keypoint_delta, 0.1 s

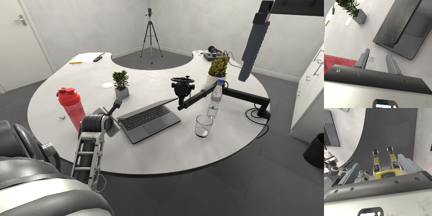R 169 88 163, 0 100 0, 77 0 -64, 110. L -213 439 479, -6 63 77, 66 60 -44, 48. Camera 571, 0 61 79, 100 0 0

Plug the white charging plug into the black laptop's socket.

R500500500 L479497530513511486484530480
